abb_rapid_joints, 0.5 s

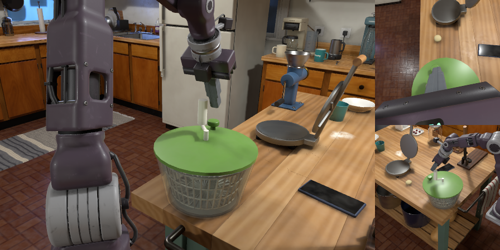R joints -50 18 -41 100 16 39 -6, 556 87 233, 46 8 -89, 17 -99 0, 0. Camera -73 -291 472, 74 55 -39, 60 -80 2
MoveAbsJ [-50.2,18.2,-40.8,99.9,15.6,39.1,-6.0], vmax, fine, tool0;
g_MoveTo 0.0;

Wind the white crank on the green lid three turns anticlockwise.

MoveAbsJ [-65.6,6.8,-37.9,115.7,-8.5,32.6,25.0], vmax, fine, tool0;
